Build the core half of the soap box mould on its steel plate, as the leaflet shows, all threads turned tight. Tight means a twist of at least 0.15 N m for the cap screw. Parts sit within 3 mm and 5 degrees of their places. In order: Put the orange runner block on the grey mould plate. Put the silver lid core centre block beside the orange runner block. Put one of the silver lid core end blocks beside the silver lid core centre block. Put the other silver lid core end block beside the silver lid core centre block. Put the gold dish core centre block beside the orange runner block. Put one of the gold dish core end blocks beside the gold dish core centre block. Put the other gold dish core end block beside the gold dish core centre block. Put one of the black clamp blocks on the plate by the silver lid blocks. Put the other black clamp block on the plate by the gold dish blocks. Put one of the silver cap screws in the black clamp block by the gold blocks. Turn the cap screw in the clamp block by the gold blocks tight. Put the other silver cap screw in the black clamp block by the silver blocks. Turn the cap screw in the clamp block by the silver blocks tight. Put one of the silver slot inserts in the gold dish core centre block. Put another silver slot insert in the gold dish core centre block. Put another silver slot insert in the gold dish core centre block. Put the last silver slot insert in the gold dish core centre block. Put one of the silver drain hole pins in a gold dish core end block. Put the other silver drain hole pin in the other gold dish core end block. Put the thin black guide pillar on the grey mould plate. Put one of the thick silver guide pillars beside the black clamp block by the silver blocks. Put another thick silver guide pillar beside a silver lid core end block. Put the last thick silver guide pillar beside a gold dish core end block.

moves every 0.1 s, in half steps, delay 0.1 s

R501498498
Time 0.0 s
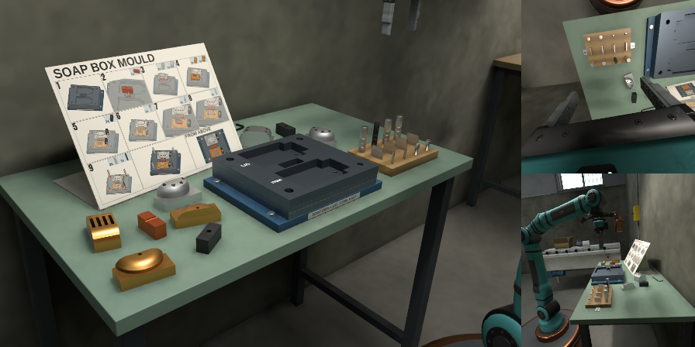C525 R586548564500600500430500428110

R493500492
R482506481500500500495
R457516461
R431526439500500500490
R406536420
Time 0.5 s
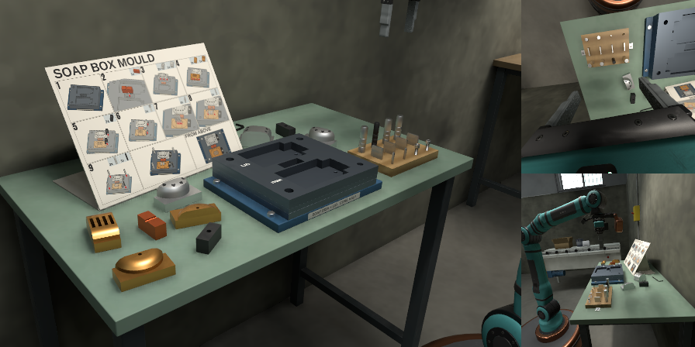C525 R584549562500600500430500428105

R390542406500502500495
R379546399
R376548396501502502495
R375550394
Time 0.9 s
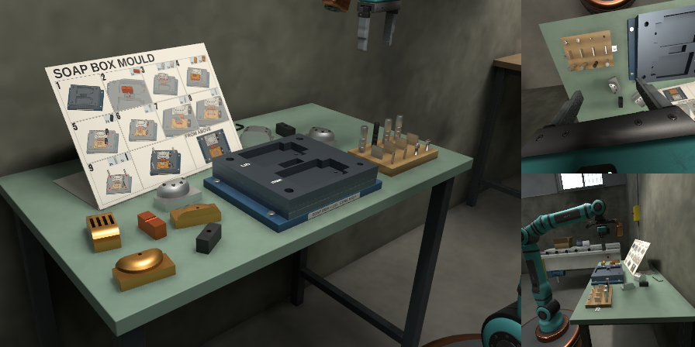C525 R567556548501600500430500429095

R375550394501502502495
R375550394
R375550394499502502495
R376548396
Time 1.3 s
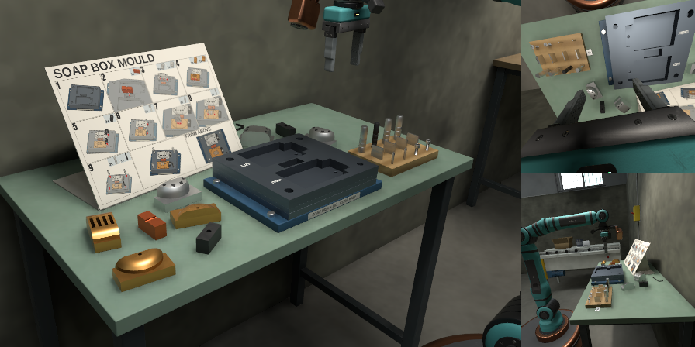C525 R546565531501600501429501429085

R376548396499500502496
R374550396
R374550394498502501495
R374550394
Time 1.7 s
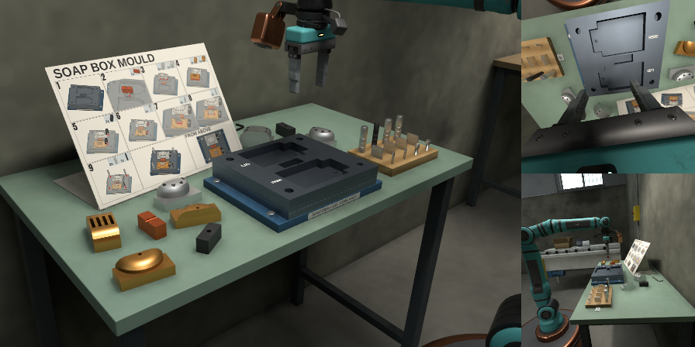C525 R526573514500600500429501429076

R375548394499502502495
R376550396
R376548396501502502495
R374550396
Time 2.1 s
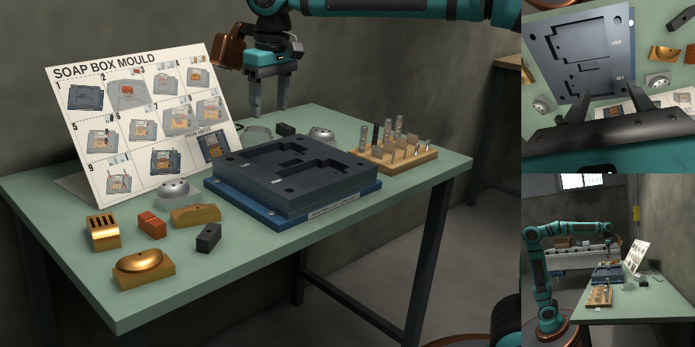C525 R505582497500600500429500430066

R374550396498502501495
R374550396
R376548396499500502496
R377550398
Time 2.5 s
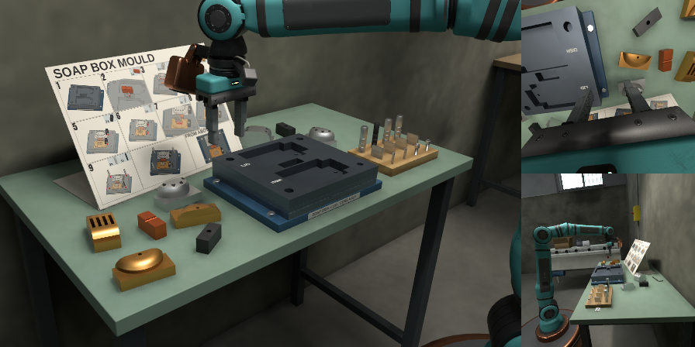C525 R484590480501600500428501431056

R379552399499502502497
R388562409
R401570417
R424576437
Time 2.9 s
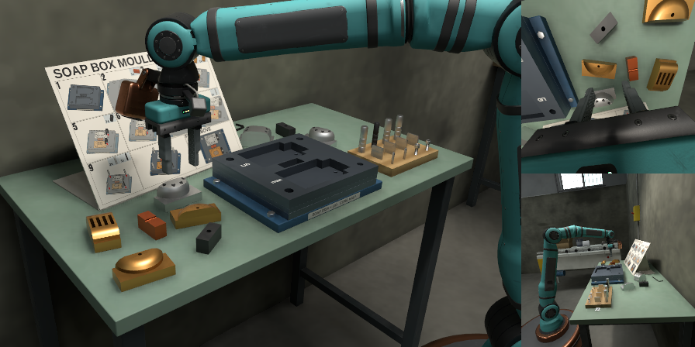C525 R464599464500600500428500431049

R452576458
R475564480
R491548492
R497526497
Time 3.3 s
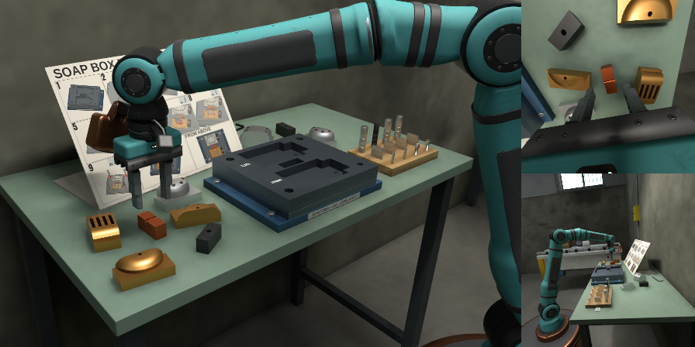C525 R454612455500600500427500431049

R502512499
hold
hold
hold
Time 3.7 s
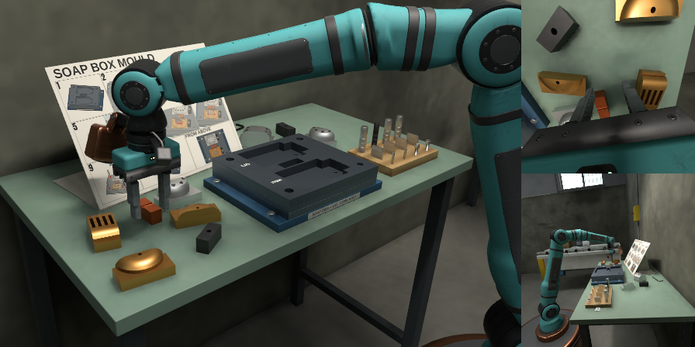C525 R454616455500600500427500431049

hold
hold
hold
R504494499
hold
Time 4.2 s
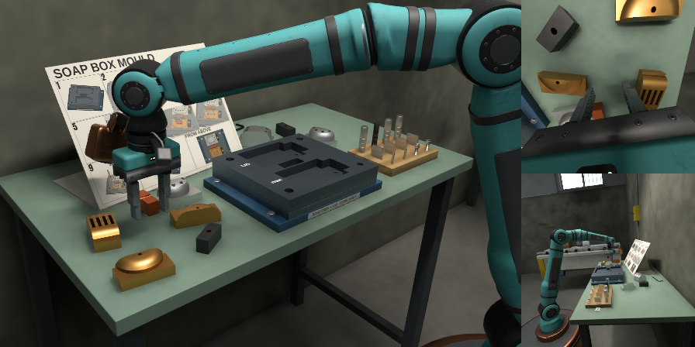C525 R454616455500600500427500431049

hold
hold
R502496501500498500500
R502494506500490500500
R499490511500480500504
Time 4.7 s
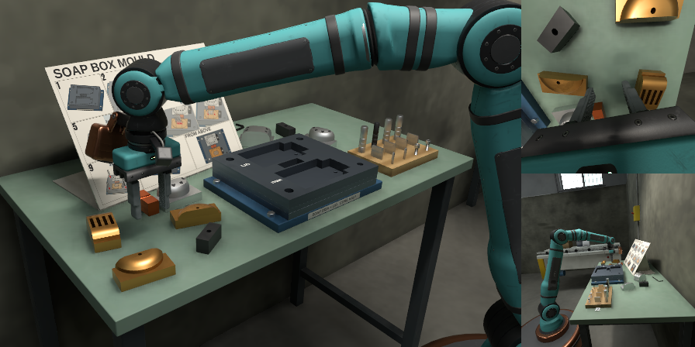C525 R454616455500600500427500431049

R496484522502458499500
R493478531502438499505
R490472543500416500500
R487468552500402500504
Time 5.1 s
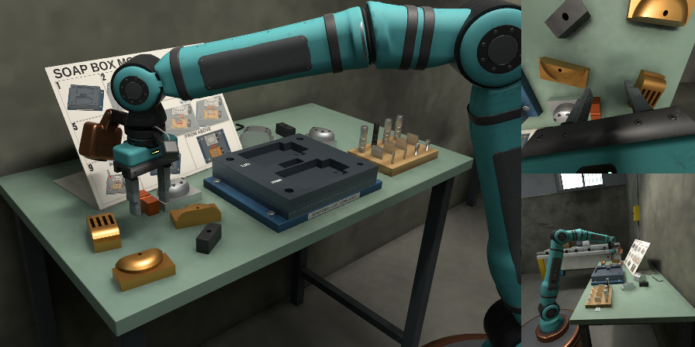C525 R453614458500600500442500418058

R486466557500392500500
R484466557500388500505
R484468557500388500500
R484474557500392500503
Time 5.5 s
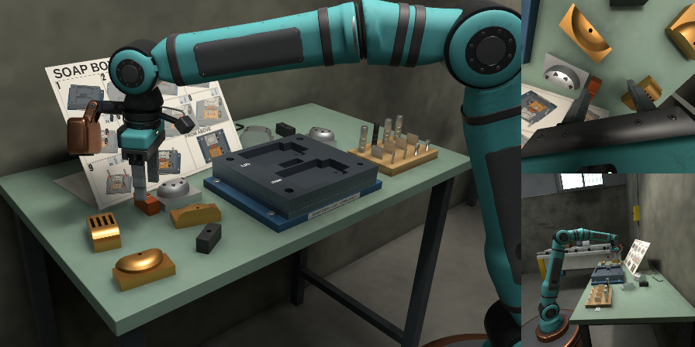C525 R450609466500600500497500400067

R488492550500402500500
R490512543500416500500
R494534529500440500500
R497546518500464500500
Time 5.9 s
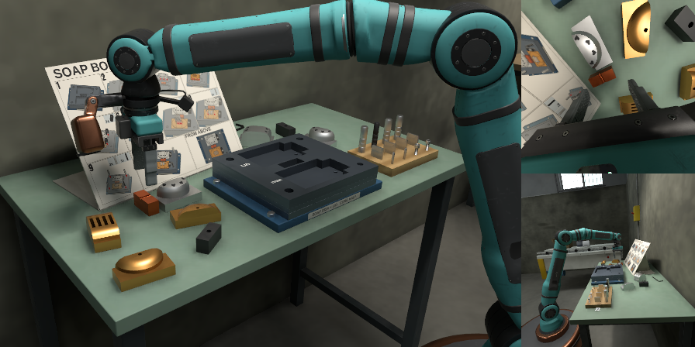C525 R448607475500600500552500415070

R500544508
R501532504
R502518501
hold
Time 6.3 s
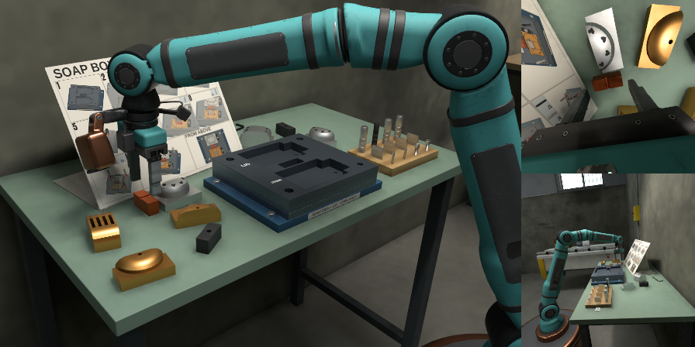C525 R447614477500600500565500424070

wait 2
R502496499
hold
R502504499
R502516501
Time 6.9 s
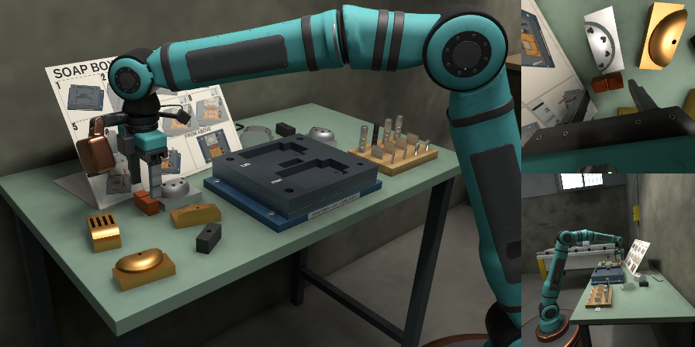C525 R447616477500600500565500424070

R501526502
R501528502
R502522501
hold
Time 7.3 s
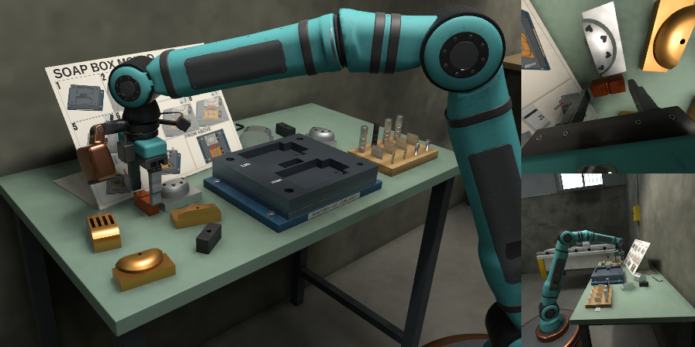C525 R447620477500600500565500424070

R502504501500500500460
R502498501500500500460
R502498499500500500460
R502498499500500500490
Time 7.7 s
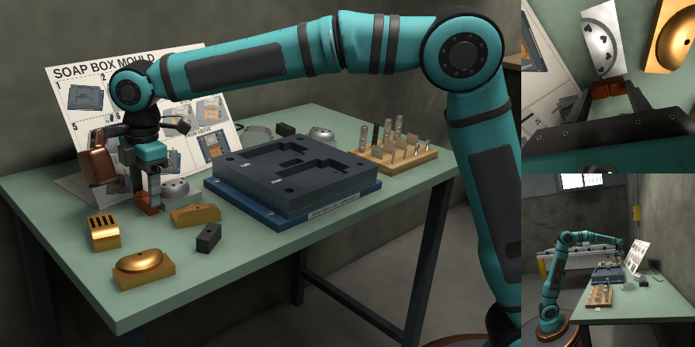C525 R447621478500600500565500424060

R502490499500500500490
R502474499500500500490
R504446501
R506410500501502502500
R518378505501510502500
R540362513501524502500
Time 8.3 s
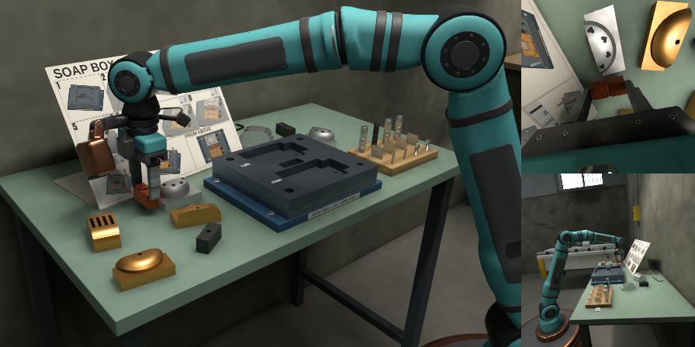C525 R447615478500600500565500424060

R573370526500542500500
R605394537500560500500
R629426544500574500500
R645456550500584500500
